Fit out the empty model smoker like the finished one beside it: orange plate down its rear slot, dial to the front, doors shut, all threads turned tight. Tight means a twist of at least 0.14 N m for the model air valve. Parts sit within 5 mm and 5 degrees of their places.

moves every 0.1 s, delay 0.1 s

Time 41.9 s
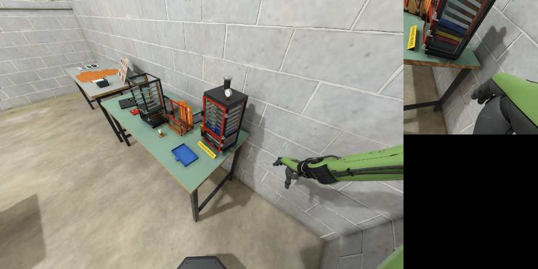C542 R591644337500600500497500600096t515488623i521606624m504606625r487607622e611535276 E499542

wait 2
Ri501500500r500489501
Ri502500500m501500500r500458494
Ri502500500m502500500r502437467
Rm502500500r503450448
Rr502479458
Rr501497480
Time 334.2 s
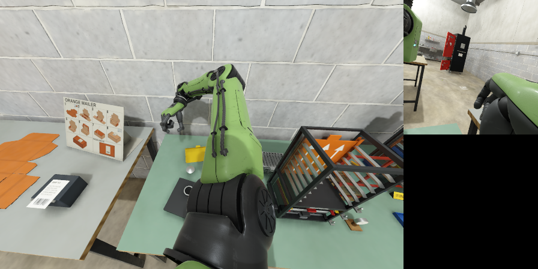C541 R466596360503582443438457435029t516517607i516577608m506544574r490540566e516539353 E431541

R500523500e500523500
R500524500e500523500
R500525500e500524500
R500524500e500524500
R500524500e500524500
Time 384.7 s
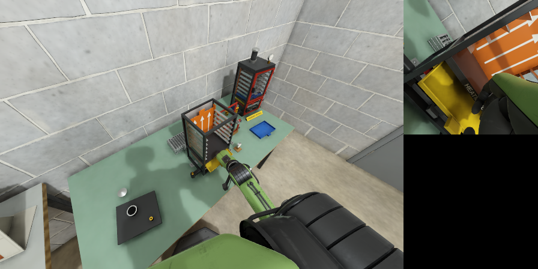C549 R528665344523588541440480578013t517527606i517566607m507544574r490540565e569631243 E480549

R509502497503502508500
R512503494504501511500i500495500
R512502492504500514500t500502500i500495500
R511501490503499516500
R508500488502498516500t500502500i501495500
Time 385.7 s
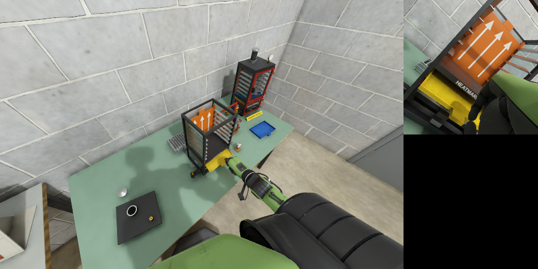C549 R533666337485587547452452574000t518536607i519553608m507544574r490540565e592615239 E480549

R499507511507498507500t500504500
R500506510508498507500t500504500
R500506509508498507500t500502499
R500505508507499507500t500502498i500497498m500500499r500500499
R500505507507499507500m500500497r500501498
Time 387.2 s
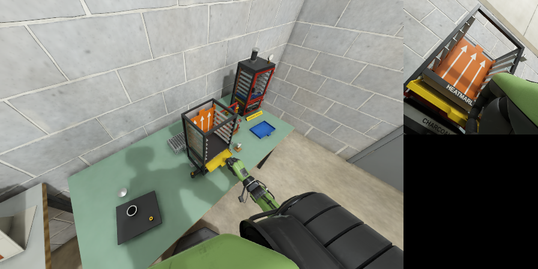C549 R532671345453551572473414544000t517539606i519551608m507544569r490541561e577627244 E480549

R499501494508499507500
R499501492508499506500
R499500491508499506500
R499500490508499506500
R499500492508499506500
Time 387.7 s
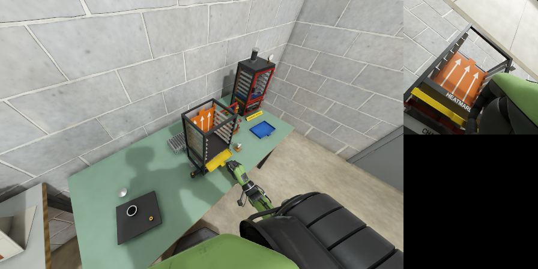C549 R532671341446535577482406530000t517539606i519551608m507544569r490541561e571630246 E480549

R498501493507500506500
R497502499506501506500
R496503503505501505500
R494502507505502505500t500501499
R492501508504502504500
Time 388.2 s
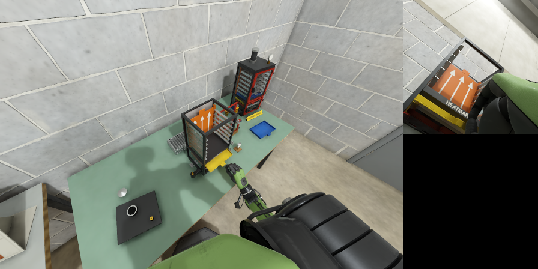C549 R530671339444519580492402518000t517539606i519551608m507544569r490541561e563633252 E480549

R488498512502502503500
R486496516
R486497518499502501500i500499500
R486499519499502501500
R487501517499503500500
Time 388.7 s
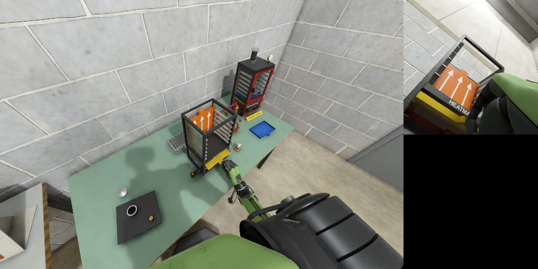C549 R525670346446514583498401515000t517539606i519551607m507544569r490541561e556635259 E480549

R488500515499502500500
R488499513499502501500
R489499512499502501500
R492500508
hold
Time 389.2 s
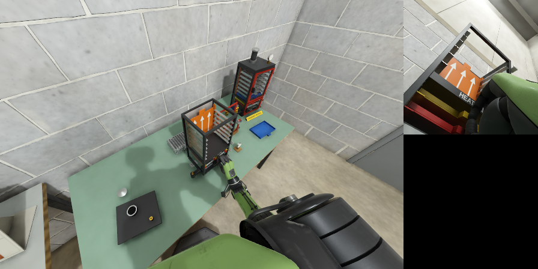C549 R519670353449514585500401516000t517539606i519550607m507544569r490541561e551635263 E480549

hold
R506498494500499499500
R514497485501497498500i500501500
R518498479501496498500
R517498480501496499500
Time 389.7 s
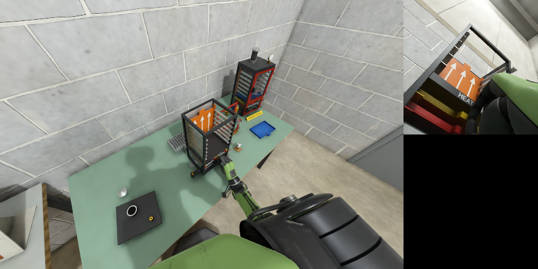C549 R521670351448514584499401516000t517539606i519551607m507544569r490541561e554635261 E480549

R510499487
R504499495i500499499
hold
hold
E492502
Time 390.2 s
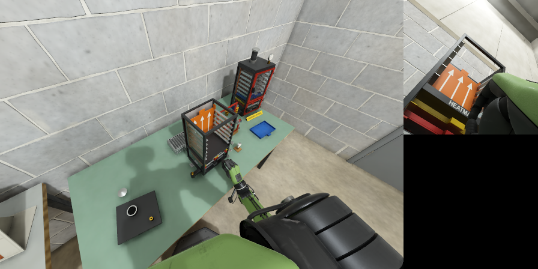C549 R525669345445514582497401515000t517539606i519551607m507544569r490541561e558635257 E480549

Ri500498500 E468509
E436517
E409524
E399526
E412522
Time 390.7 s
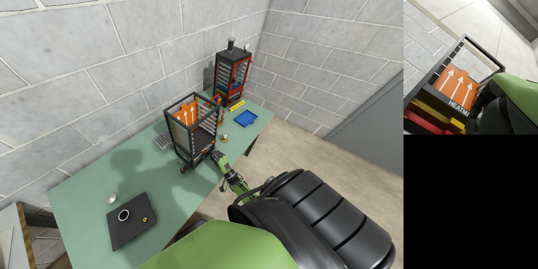C552 R502668349430514570494401514000t517539606i519551608m507544569r490541561e552634269 E469552

E443514
Rt501502499
hold
Rt500503499i500498499
Rt500503499
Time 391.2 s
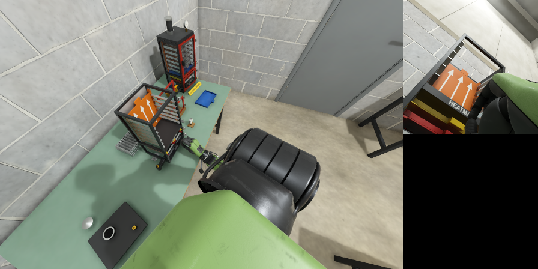C556 R466667346412514546490401512000t518539606i519551608m507544569r490541561e538632284 E451556

hold
Rt501502499
R500499501500500499500t500501499i500499499
R502497505502501497500t500496502i499505500m499500501r500500501
R504494509504501495500t499491500i498515501m499499503r500499504
R507491513506501492500t499485501i498516500m500500505r500499505
R508487515507501489500t500487500i498515500m500499503
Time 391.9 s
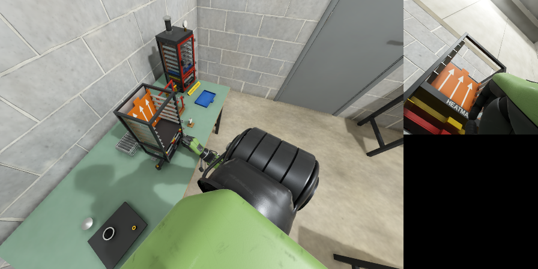C556 R467666348413516546487401509000t517536607i518557608m506543570r490541562e540631285 E451557

R507485515507501488500m500500502r500500502
R505486513507501489500m500501501
R503489509506500492500i500501500m500501501
R501492505504500495500
R500496502
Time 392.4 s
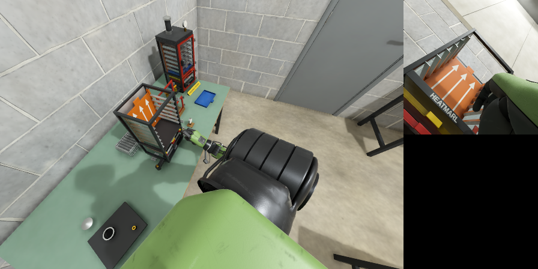C556 R470660355417526550469405498020t517523607i517572608m506544574r490540566e551627288 E451557

hold
R500499500500500500500
hold
hold
hold
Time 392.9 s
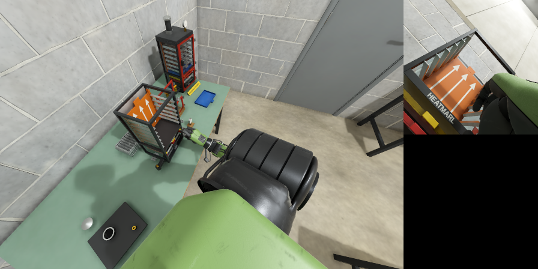C556 R470658356418527550467406497020t517523607i517572608m506544574r490540566e553626289 E451557

hold
R500498500
R500493500e500493500
R500488500e500487500
R500489500e500488500
R500495499
hold
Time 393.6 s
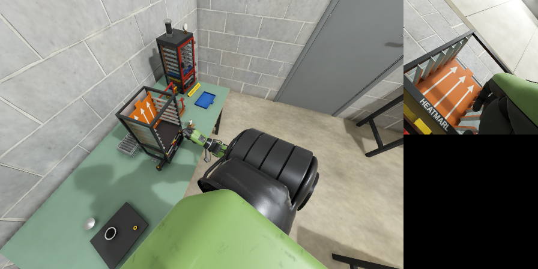C556 R470659356418527550467406497020t517523607i517572608m506544574r490540566e553626289 E451556

hold
hold
hold
B500500497
B500500490
B500500481
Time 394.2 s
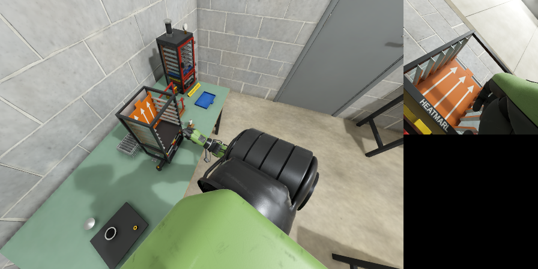C556 R470658356418527550467406497020t517523607i517572608m506544574r490540566e553626289 E451557

B500500472
R501500500 B500500464
B500500456
B500500448
B500500441
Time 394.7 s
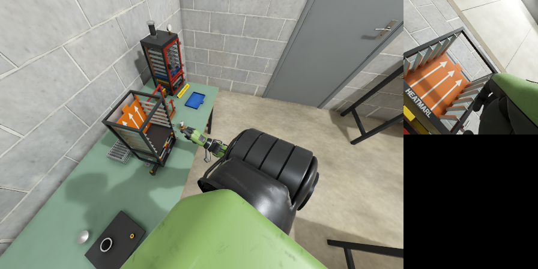C556 R470659356418527550467406497020t517523607i517572608m506544574r490540566e553626289 E451557

B500500435
B500500430
R501500500 B500500425
B500500421
B500500417
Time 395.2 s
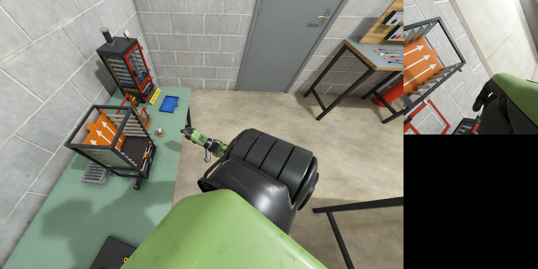C556 R470659356418527550467406497020t517523607i517572608m506544574r490540566e553626289 E451557

B500500414
B500500412
B500500411
B500500412
B500500412
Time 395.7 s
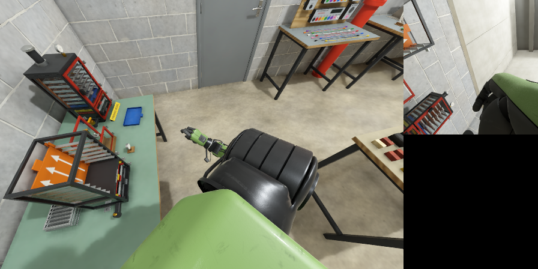C556 R471659356418527550467406497020t517523607i517572608m506544574r490540566e553626289 E451557

B500500414
B500500416
B500500420
B500500425
R499500500 B500500430
